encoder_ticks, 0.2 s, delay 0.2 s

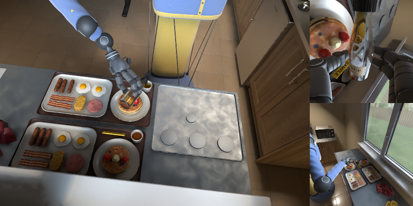R joints 20 83 -53 136 -13 -21 55, 592 -285 142, 62 49 -61, 28 58 76, 52, tips 0 -39 176, 15 35 178, -15 36 178. Torso joints 748. Base. Camera 1116 -227 938, -51 6 -86, -1 100 7
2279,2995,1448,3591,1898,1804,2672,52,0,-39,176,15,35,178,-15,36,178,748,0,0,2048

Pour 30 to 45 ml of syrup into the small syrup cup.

2348,2987,1490,3552,1710,1964,2908,37,0,-17,170,15,18,174,-15,20,174,748,0,0,2048
